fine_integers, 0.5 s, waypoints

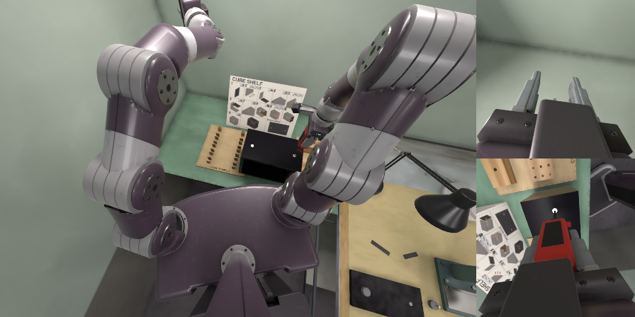R 296 -331 1177, 2 4 -100, -91 41 -1, 46. L 689 41 1471, 96 28 2, 1 5 -100, 48. Base. Camera 1 -12 1757, 41 -7 -91, -18 -98 0
29638,-33083,117706,-16913,25989,299,4618,68904,4100,147112,-12886,10093,-9729,4835,0,0,0

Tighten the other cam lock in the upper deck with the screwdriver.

29668,-33068,117328,-16886,25977,266,3629,68955,4068,147083,-12886,10082,-9737,4836,8,-7,1
